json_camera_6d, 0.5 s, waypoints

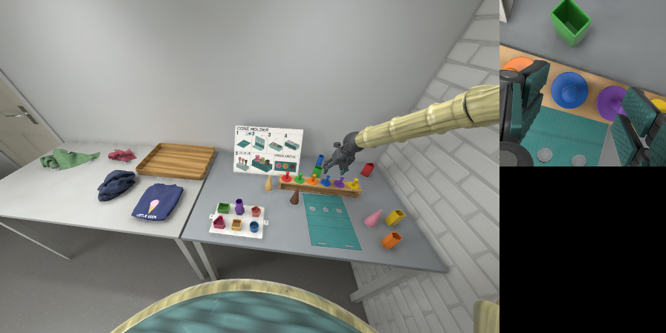R 447 16 889, 5 51 86, 99 8 -10, 72. Base. Camera 1570, 0 -75 -66
{"arm": {"position": [0.447, 0.016, 0.889], "rotation": [0.117, -0.859, 0.498, 0.992, 0.075, -0.103], "gripper": 0.072}, "base": [0.000, 0.000, 0.000]}

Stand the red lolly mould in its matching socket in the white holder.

{"arm": {"position": [0.634, -0.004, 0.951], "rotation": [0.272, -0.862, 0.429, 0.955, 0.186, -0.231], "gripper": 0.072}, "base": [0.000, 0.000, 0.000]}
